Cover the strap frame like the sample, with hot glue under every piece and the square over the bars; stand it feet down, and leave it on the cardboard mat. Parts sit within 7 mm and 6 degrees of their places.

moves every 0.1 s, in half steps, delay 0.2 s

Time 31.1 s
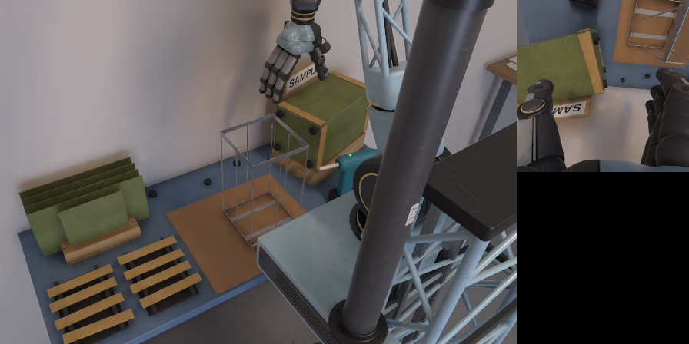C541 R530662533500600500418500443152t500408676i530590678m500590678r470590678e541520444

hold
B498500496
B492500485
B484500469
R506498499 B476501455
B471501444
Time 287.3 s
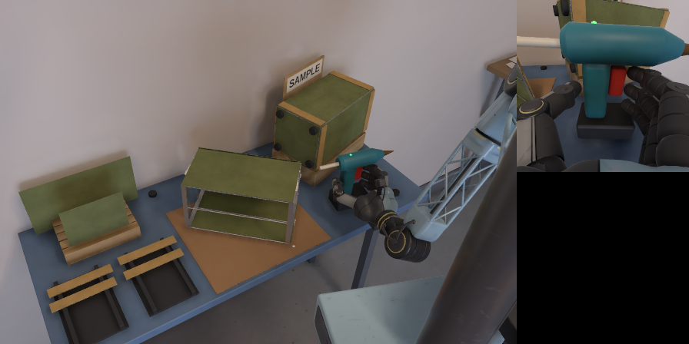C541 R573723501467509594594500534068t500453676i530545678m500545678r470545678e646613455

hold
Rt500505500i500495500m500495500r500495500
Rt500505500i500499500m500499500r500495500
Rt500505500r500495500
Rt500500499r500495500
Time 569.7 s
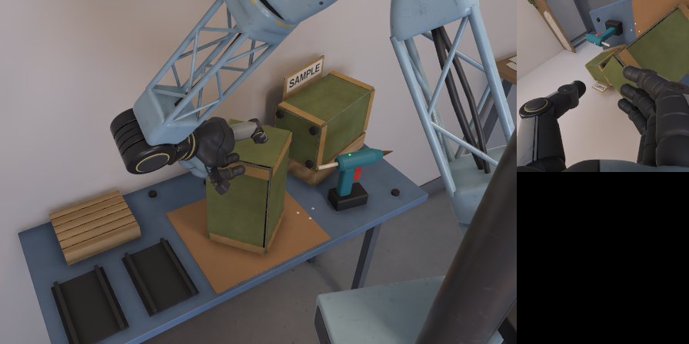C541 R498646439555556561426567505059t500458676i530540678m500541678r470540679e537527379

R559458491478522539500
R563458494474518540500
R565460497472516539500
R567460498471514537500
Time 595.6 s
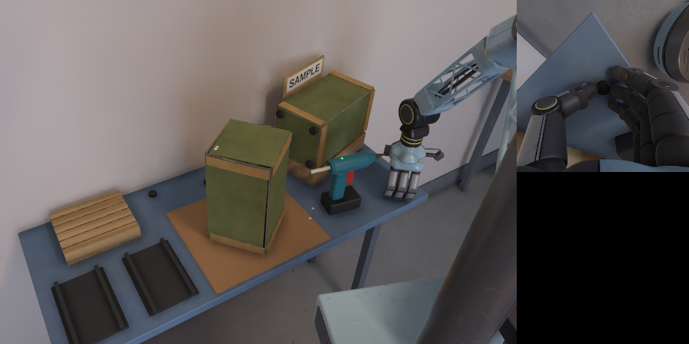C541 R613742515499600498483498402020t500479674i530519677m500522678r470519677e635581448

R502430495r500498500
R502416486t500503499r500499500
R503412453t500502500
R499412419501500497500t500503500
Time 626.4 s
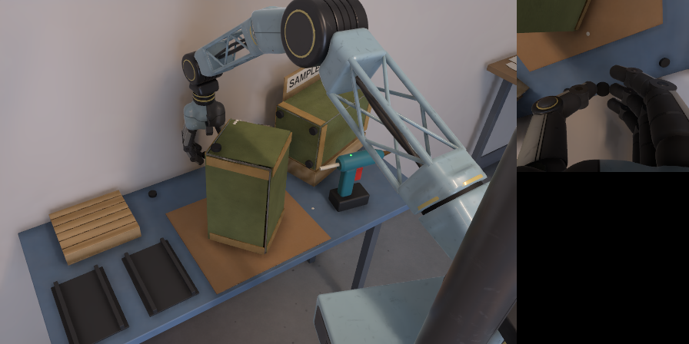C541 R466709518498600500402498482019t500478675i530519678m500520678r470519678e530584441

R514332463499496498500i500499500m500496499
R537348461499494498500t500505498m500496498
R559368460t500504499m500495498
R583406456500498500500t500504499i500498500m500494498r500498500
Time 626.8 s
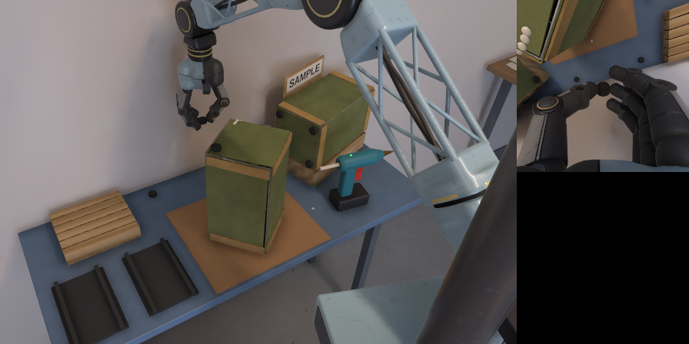C541 R467673510498600501402498480018t500480675i530517677m500521678r470518677e536561430

R591446450
R582488454497498499500t500504499
R558516463495496498500t500505499
R530522480t500504499
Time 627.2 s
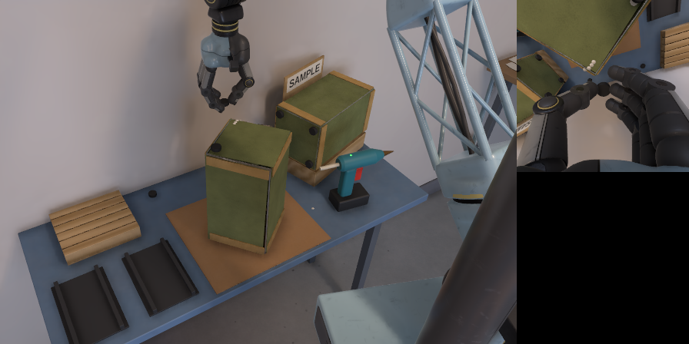C541 R485656500497600502402498478017t500481675i530516677m500521678r470516677e550541417

Rt500503499r500501500
Rt500501500i500502501m500496499r500502501
hold
Rt500501500
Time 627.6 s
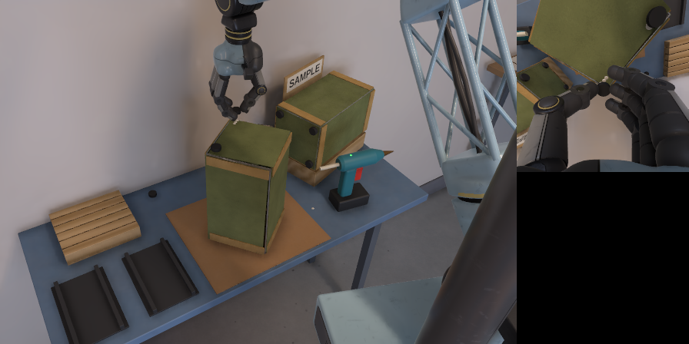C541 R490659496498600500403498476017t500481675i530515677m500521678r470516677e555538414

Ri500500499m500495499
R498512496
R494536492
R494544492500498500500
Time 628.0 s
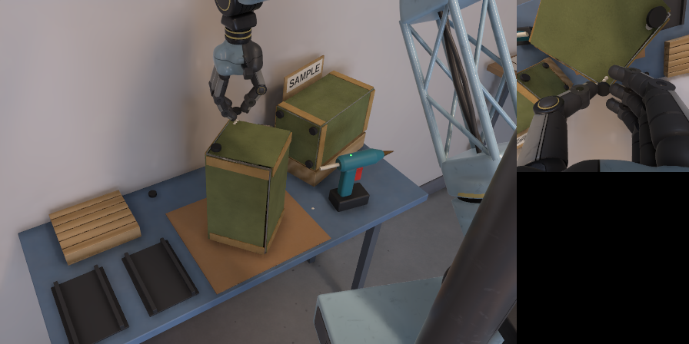C541 R490659496498600500403498476018t500480676i530516677m500520678r470517678e554538415

R498528495
R501508497m500498500
Rt500499500m500500501
R500502500i500501500m500501500
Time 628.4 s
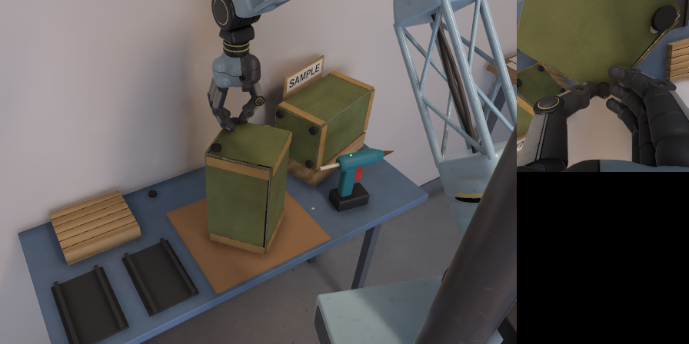C541 R489666495498600499403498476018t500480676i530516677m500520678r470517678e553540416

Rr500501500
Rt500499500i500502500m500502500r500502500
Rt500498500i500502500m500502500r500503500
Rt500494500i500505500m500506500r500506500
Rt500494500i500506501m500507500r500506500
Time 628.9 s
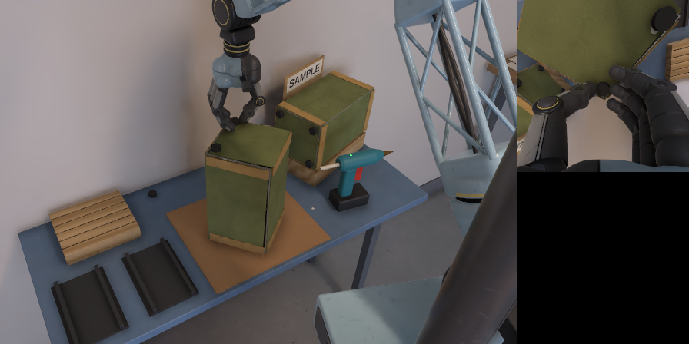C541 R489666495498600499403498476020t500478676i530518677m500521678r470519678e553540416

Rt500494500i500506501m500507500
Rt500495500
hold
Ri500502501m500501500
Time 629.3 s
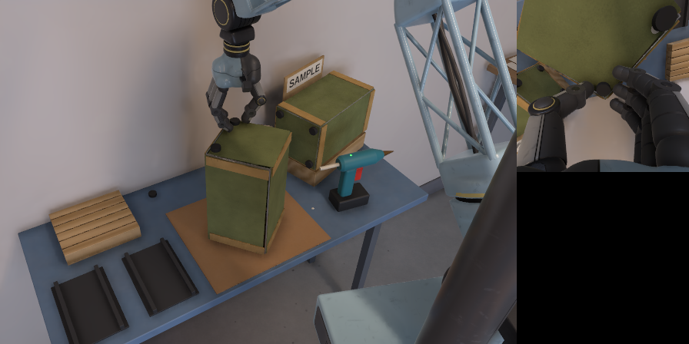C541 R489666495498600499403498476033t500472676i530524677m500528678r470525678e553540416

hold
Rt500501500m500499500
Rt500504499i500499500m500498499r500499500
Rt500507498i500497499m500496499r500497499
R500488500t500505499i500498500r500498500
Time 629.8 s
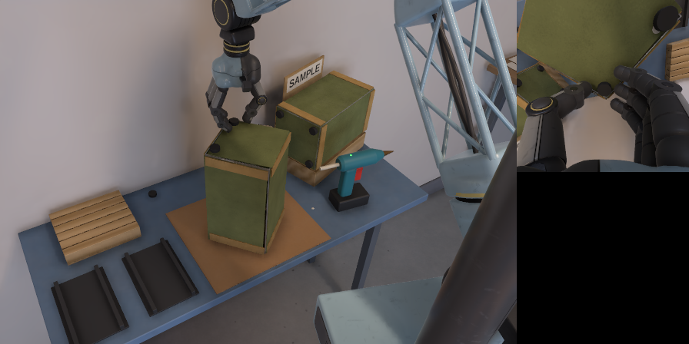C541 R489666495498600499403498476035t500471676i530525678m500529678r470525678e553540416

R500466500t500500501i500502500m500499500r500501500
R492458517500500504500t500495502i500505501m500502501r500505501
R479468540501498508500t500494502i500506501m500503501
R468498569501494508500t500495500
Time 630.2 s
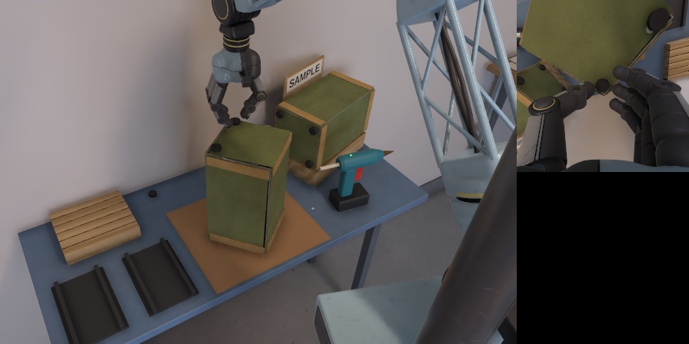C541 R489661495498600500403498476028t500475675i530524678m500526677r470524678e554539415

R461524588501488508500t500497500i500502500r500502500
R468552594501484508500
R485576592503482507500
R499592581504480505500
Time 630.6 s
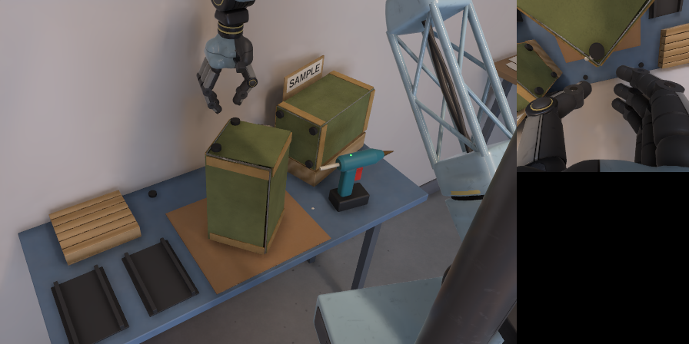C541 R481664513491600500406492468036t500469676i530528678m500528678r470528678e551551428

R512602569505480502500
R522610558504480500500
R528614551504480500500
R527616545504482498500
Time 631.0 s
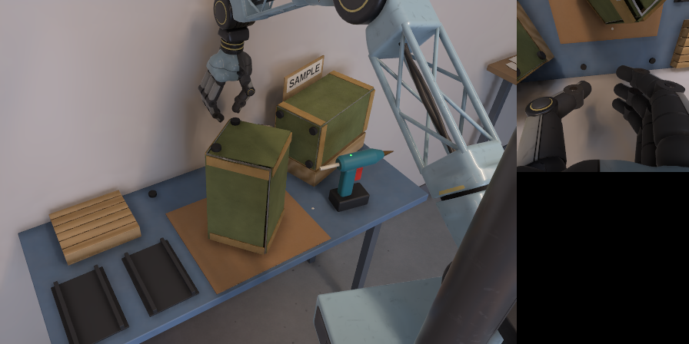C541 R483685529490600500412491454036t500469676i530529678m500528678r470528678e550569442

R527616540504484494500
R522614534503486492500
R517610528502486490500
R512596521502488490500
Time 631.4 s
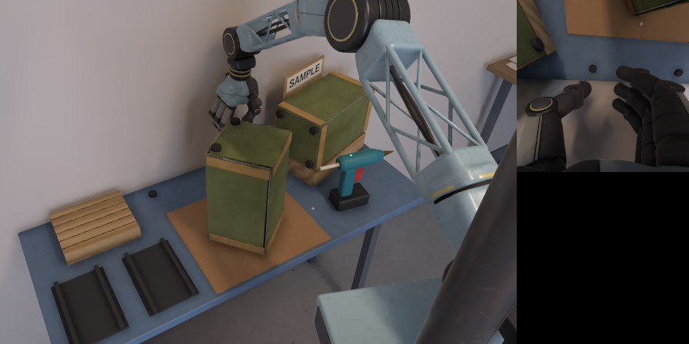C541 R488707537493600500417494445036t500469676i530529678m500528678r470528678e550583450

R506578513501492488500
R503550507
R501522502
R502502499502500499500
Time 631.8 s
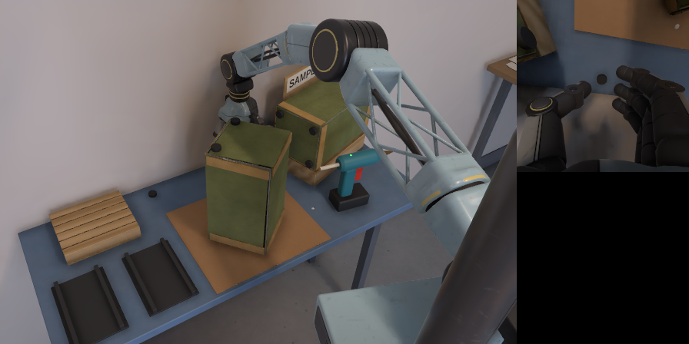C541 R490727542501600500421500438036t500469676i530529678m500528678r470528678e544603456

hold
hold
hold
R506530504
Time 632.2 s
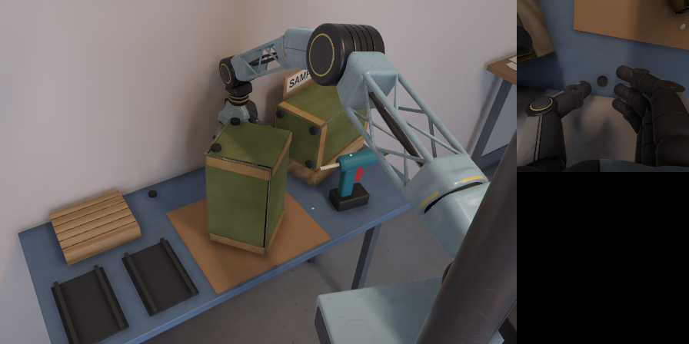C541 R490727541501600500421501438036t500469676i530529678m500528678r470528678e544603455

R510558507
R509568505
R503548501
R499532498
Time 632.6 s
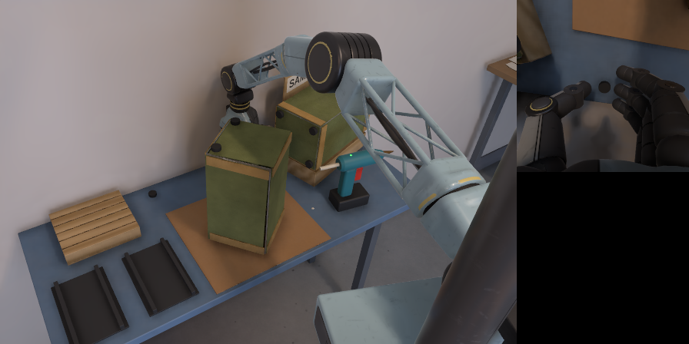C541 R491736542501600500421501438036t500469676i530529678m500528678r470528678e544607457

R500520500
R501510502
hold
hold
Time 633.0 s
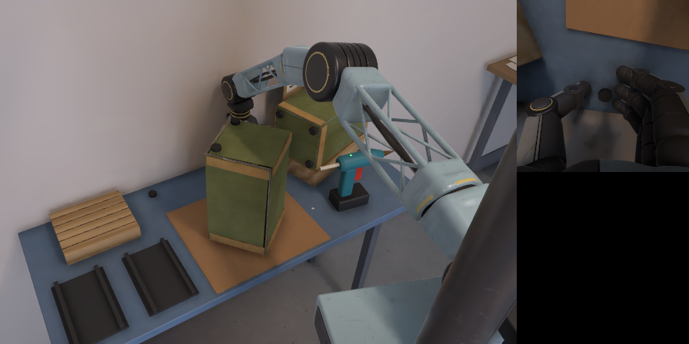C541 R491741542501600500421501438036t500469676i530528678m500528678r470528678e543613458

R503502501
R506498504
R510498507
R511498506
R517498503
